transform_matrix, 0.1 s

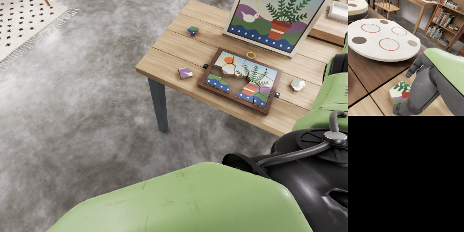R 235 -734 36, -11 -28 -95, -95 31 2, 41, tips 15 8 124, 15 85 126, 6 43 74, -10 40 66. Base. Head -17 64. Camera 109 -19 575, 42 -13 -90, -30 -95 0
matrix: -0.291 -0.950 -0.111 0.235 -0.908 0.310 -0.281 -0.734 0.301 0.019 -0.953 0.036; gripper: 0.041; thumb: 0.015 0.008 0.124; index: 0.015 0.085 0.126; middle: 0.006 0.043 0.074; ring: -0.010 0.040 0.066
base: 0.000 0.000 0.000
head: -0.302 1.121

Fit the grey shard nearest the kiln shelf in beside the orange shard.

matrix: -0.283 -0.953 -0.111 0.233 -0.908 0.303 -0.289 -0.733 0.309 0.019 -0.951 0.023; gripper: 0.034; thumb: 0.015 0.014 0.124; index: 0.015 0.081 0.126
head: -0.303 1.121
